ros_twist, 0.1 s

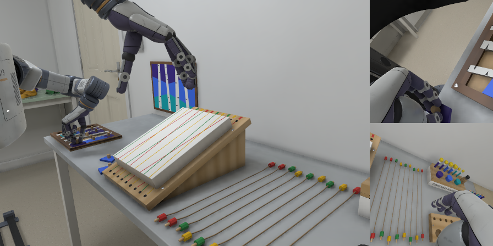R 489 -388 331, 0 0 -100, 100 0 0, 96, tips 15 -12 123, 21 106 124, 4 106 125, -13 107 122, -28 104 102. L 248 239 62, 0 0 -100, 100 -8 0, 6, tips 15 -34 124, 24 -54 125, 7 -56 125, -9 -40 64, -22 -39 57. Base. Camera 423 -898 397, 21 94 -27, 97 -24 -5

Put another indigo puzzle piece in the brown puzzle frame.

right_twist: {linear: {x: 0.000, y: 0.000, z: 0.000}, angular: {x: 0.00, y: 0.00, z: 0.00}}
right_gripper: {position: 0.096}
right_thumb: {thumb_x: 0.000, thumb_y: 0.000, thumb_z: 0.000}
right_index: {index_x: 0.000, index_y: 0.000, index_z: 0.000}
right_middle: {middle_x: 0.000, middle_y: 0.000, middle_z: 0.000}
right_ring: {ring_x: 0.000, ring_y: 0.000, ring_z: 0.000}
right_little: {little_x: 0.000, little_y: 0.000, little_z: 0.000}
left_twist: {linear: {x: 0.015, y: 0.043, z: 0.001}, angular: {x: 0.02, y: 0.00, z: 0.59}}
left_gripper: {position: 0.005}
left_thumb: {thumb_x: 0.000, thumb_y: 0.000, thumb_z: 0.000}
left_index: {index_x: 0.000, index_y: 0.000, index_z: 0.000}
left_middle: {middle_x: 0.000, middle_y: 0.000, middle_z: 0.000}
left_ring: {ring_x: 0.000, ring_y: 0.000, ring_z: 0.000}
left_little: {little_x: 0.000, little_y: 0.000, little_z: 0.000}
cmd_vel: {linear: {x: 0.000, y: 0.000}, angular: {z: 0.00}}
